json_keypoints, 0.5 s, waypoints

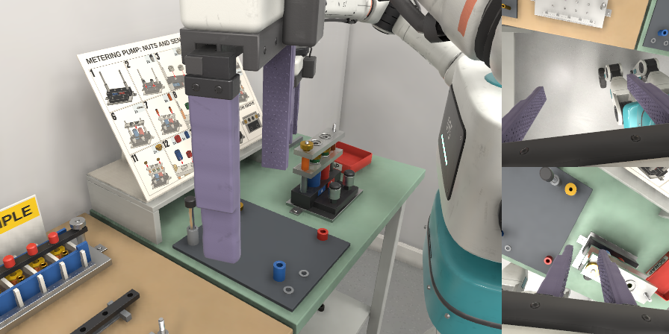R 418 -208 189, 0 0 -100, 3 -100 0, 39. L 330 320 366, 0 0 -100, 0 -100 0, 128. Base. Camera 240 609 549, 27 -84 -47, -95 -31 0
{"right": {"points": [418.2, -207.8, 308.9, 416.8, -178.1, 188.9, 418.5, -237.2, 188.8]}, "left": {"points": [329.8, 320.0, 485.8, 329.7, 245.7, 365.9, 329.9, 393.7, 365.6]}, "base": [0.0, 0.0, 0.000]}

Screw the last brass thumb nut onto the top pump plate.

{"right": {"points": [450.5, -189.3, 288.1, 434.1, -165.1, 168.1, 467.0, -213.6, 168.2]}, "left": {"points": [329.9, 319.8, 485.8, 329.8, 245.6, 365.9, 329.9, 393.6, 365.6]}, "base": [0.0, 0.1, 0.000]}
